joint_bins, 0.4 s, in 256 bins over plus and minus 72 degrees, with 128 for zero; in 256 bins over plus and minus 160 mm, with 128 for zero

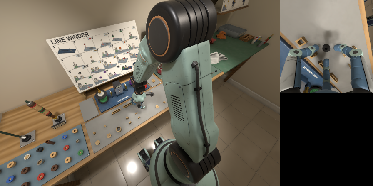R joints 3 20 127 1 24 -125, 354 -23 32, -1 0 -100, -50 87 0, 46, tips 0 -31 147, 27 16 146, -26 15 146. Torso joints 246. Base. Camera 37 170 669, 50 -32 -80, -53 -85 0

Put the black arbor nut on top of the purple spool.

128 131 128 128 125 128 67 128 132 128 124 127 128 131 126 128 128 128 128 128
